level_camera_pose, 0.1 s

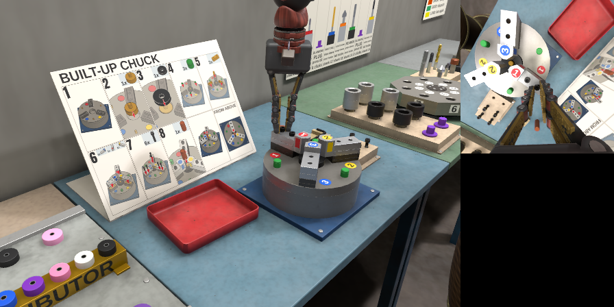R 121 358 823, 0 100 -1, -100 0 10, 12. Camera 507, 0 47 88, 100 -1 0
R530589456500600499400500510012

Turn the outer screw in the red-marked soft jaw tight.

R531589456500600500421500561008
